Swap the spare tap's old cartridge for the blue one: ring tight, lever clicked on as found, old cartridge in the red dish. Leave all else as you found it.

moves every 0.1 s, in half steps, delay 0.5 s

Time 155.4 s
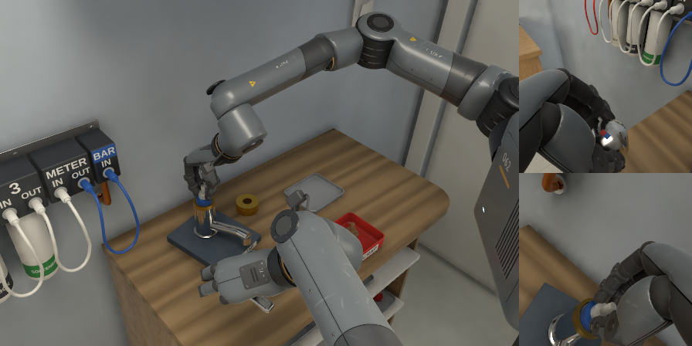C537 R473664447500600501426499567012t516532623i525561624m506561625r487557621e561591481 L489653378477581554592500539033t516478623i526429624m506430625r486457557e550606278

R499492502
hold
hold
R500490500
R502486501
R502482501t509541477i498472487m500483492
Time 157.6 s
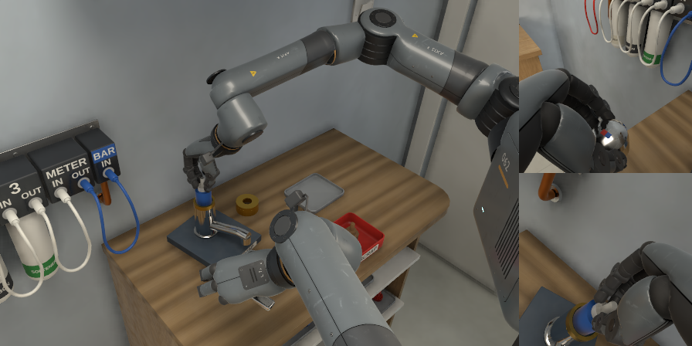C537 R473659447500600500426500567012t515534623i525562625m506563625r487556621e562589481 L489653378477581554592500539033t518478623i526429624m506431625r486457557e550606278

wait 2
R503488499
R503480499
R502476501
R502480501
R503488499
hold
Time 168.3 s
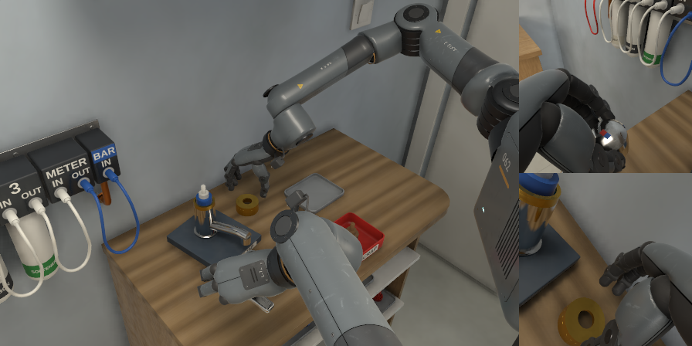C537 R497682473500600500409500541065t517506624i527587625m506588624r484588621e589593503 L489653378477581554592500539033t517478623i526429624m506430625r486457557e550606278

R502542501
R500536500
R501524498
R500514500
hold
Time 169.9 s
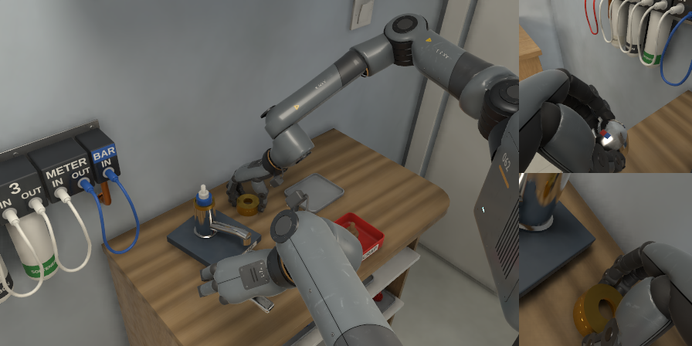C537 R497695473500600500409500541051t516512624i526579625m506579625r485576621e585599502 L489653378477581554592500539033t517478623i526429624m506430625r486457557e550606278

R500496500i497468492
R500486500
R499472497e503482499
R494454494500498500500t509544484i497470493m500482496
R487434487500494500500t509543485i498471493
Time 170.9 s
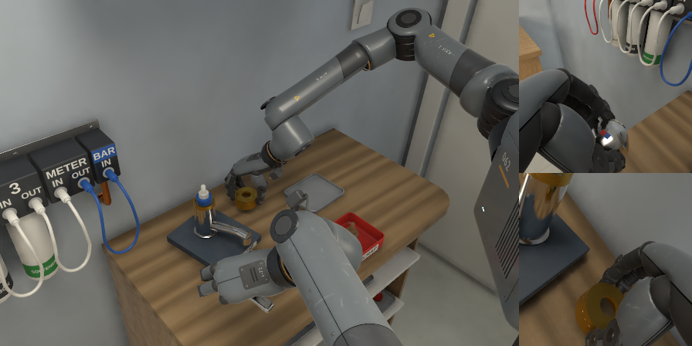C537 R496688472500600500408500540048t515516623i527581625m506581625r485573621e585595502 L489653378477581554592500539033t517478623i526429624m506430625r486457557e550606278

R460424463500488500500
R455440459500486500500
R450460455500488500500
R455480459499490502500t506538488i498474494
R466492469499494502500e468498476
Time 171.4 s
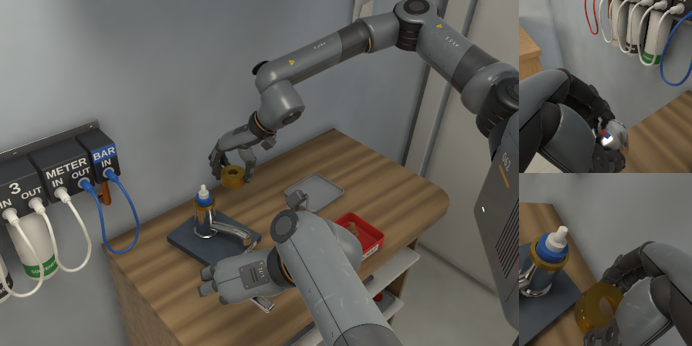C537 R488664465500600500404500529048t516516624i527581625m506581625r485573621e586589500 L489653378477581554592500539033t517478623i526429624m506430625r486457557e550606278

R481498483
R494498492499498502500
hold
R502498501
hold
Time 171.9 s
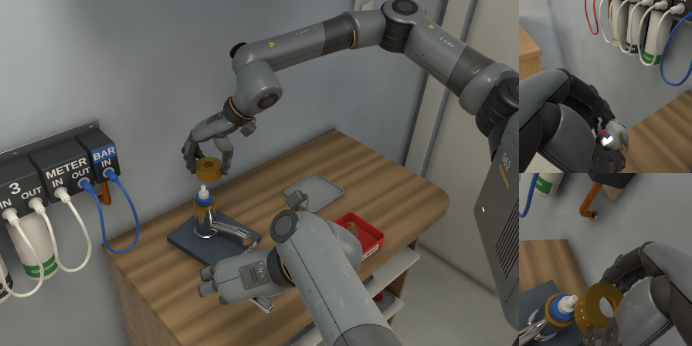C537 R475653454500600500402500519048t517516624i527581625m506581625r485573621e576588494 L489653378477581554592500539033t517478623i526429624m506430625r486457557e550606278

R499500496
R500504487
R500514481
R501526479
R499536485
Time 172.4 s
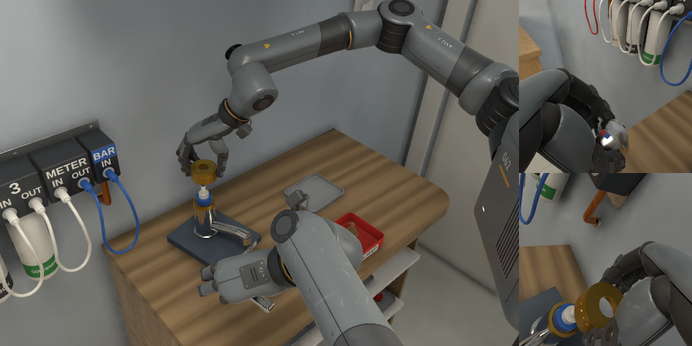C537 R474653452500600500402500518048t517516624i527581625m506581625r485573621e574587492 L489653378477581554592500539033t517478623i526429624m506430625r486457557e550606278

R500540494
R501534498
R502522501
R502510501
hold
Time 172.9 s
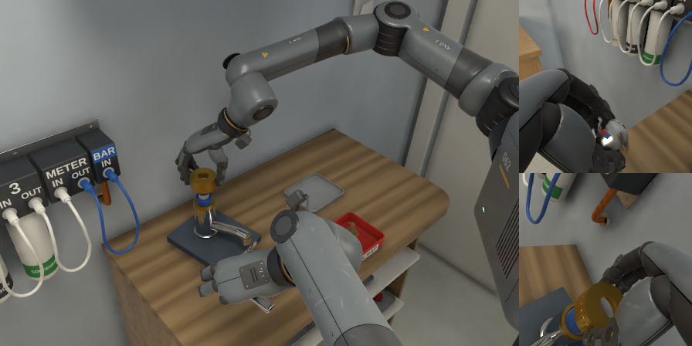C537 R473657448500600500402500518048t517516624i527581625m506581625r485573621e572588491 L489653378477581554592500539033t517478623i526429624m506430625r486457557e550606278

hold
hold
hold
hold
hold
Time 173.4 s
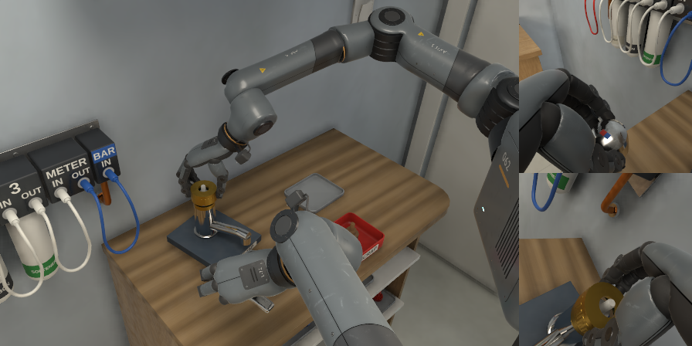C537 R473664448500600500402500518048t517516624i527581625m506580625r485573621e570591490 L489653378477581554592500539033t517478623i526429624m506430625r486457557e550606278

hold
R501498498 Lt506456481
R501500496
R501502496
R501502498
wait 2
R500502500
R500506500
R502506501
R502506501
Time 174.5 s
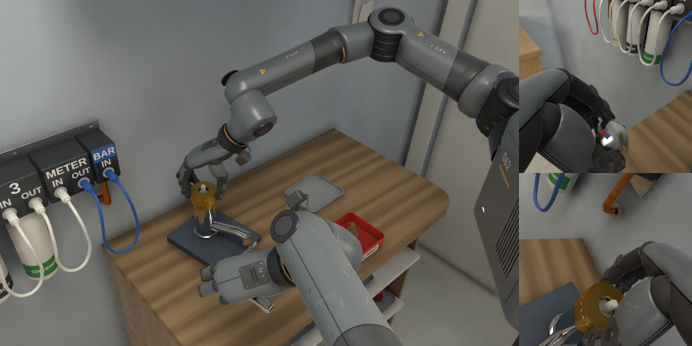C537 R473665447500600500402500518048t517516624i527581625m506580625r485573621e570591490 L489653378477581554592500539033t517478623i526429624m506430625r486457557e550606278

R502506501t504538488m500485497
R501506498501504498500
R501504498501516498500
R500500500500530500500
R500502500500544500500
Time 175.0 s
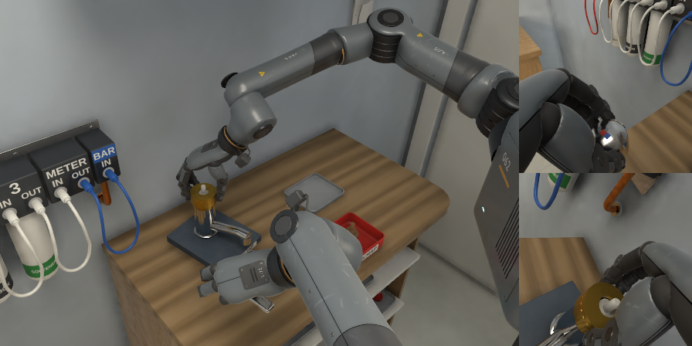C537 R473666447500600500402500518048t517516624i527581625m506580625r485573621e570592490 L489653378477581554592500539033t517478623i526429624m506430625r486457557e550606278

R500502500500552500500
R500502500501554498500
R500502500501550498500
R500502500503532499500
hold
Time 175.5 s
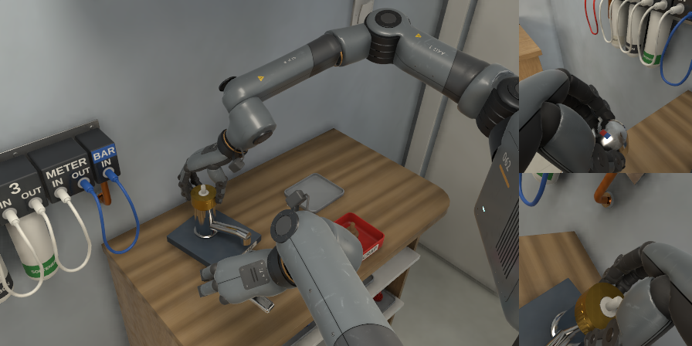C537 R473667447500600500406500533048t515516623i527581625m506581625r485573621e568591488 L489653378477581554592500539033t517478623i526429624m506430625r486457557e550606278

hold
R500500500t505529493i498481497m500488498
R500498500498500499500t502510499i499493500m500496500
Rt500499500i500501500m500501500r500501500
Rt500499500i500501500m500501500r500502500
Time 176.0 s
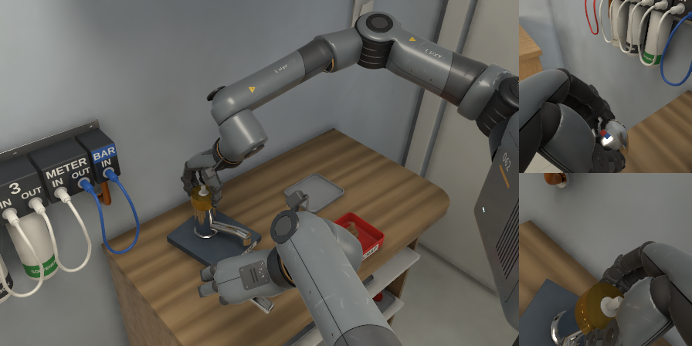C537 R473667447500600501426499568048t515516623i527580625m506581625r485573621e561591480 L489653378477581554592500539033t517478623i526429624m506430625r486457557e550606278

Rt500499500i500502500m500502500r500503500
R503498499t500499500i500502500m500502500r500503500
R512500496t500495500i500505500m500505500r499507500
R525500494t501490500i501510500m500509500r499512500
R538500507t501493499i501509499m500508499
R548500521t501497500i500505499m500505499
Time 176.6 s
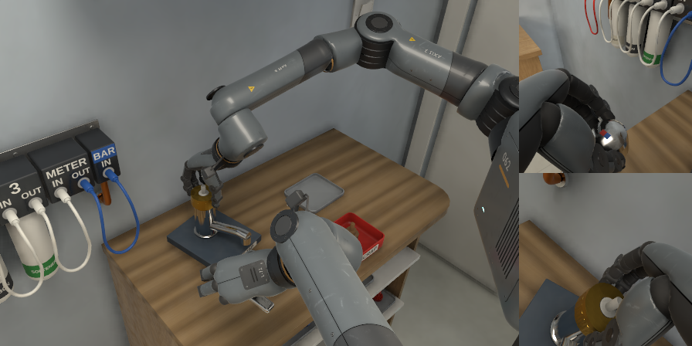C537 R473667447500600500426500568053t515513624i527583625m506583625r485574621e561591480 L489653378477581554592500539033t517478623i526429624m506430625r486457557e550606278

R555500513t501500500i500499500m500501499
R555498494i500496501m500497500e522482516
R545498469t501501500i499493501m500495500
R530498449i499491501m500495500
R507500437i499491501
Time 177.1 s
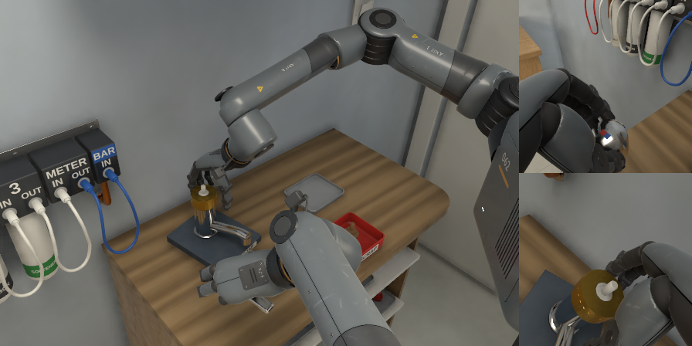C537 R479667448500600500426500567074t516505623i528598624m506593625r484587622e563589483 L489653378477581554592500539033t517478623i526429624m506430625r486457557e550606278

R479500431i499494501 L498500495
R460504439 L496502494
R452504450501496498500i500505500
R449506459i500504500m500506501
R447506471i500502500m500510501 L496502505
